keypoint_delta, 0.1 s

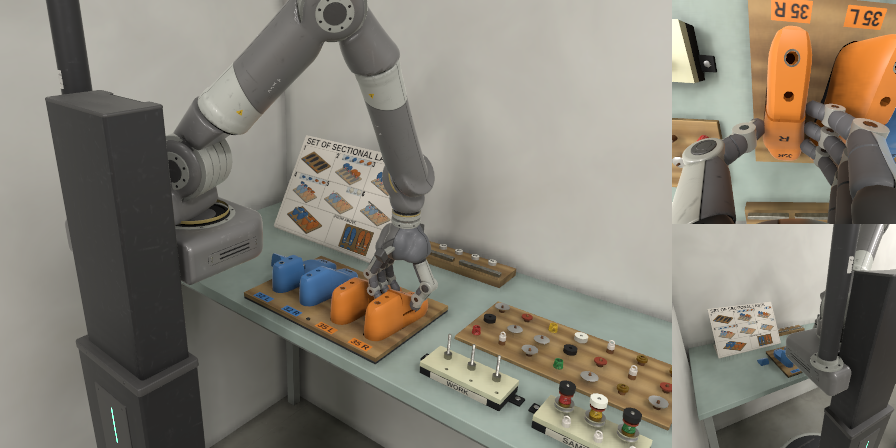R 148 637 1130, 0 100 4, -76 -2 65, 51, tips 0 -37 175, 30 36 178, 0 38 178, -30 36 178. Base. Camera 709, 0 38 92, 100 -1 0

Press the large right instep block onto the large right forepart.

R500508500489500509511501490t500534488i500480495m500478494r500481495 B500500500
